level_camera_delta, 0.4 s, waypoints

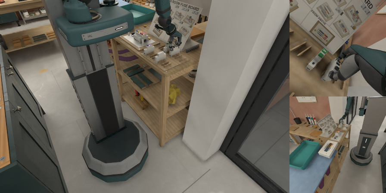R 188 560 1078, 0 100 0, 83 0 56, 29, tips 15 16 124, 15 76 125, 6 43 74. Base. Camera 1486, -2 68 73, 100 3 0

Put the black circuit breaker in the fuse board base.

R499497499500500500481t501516498i502483497m500500497 B500500500
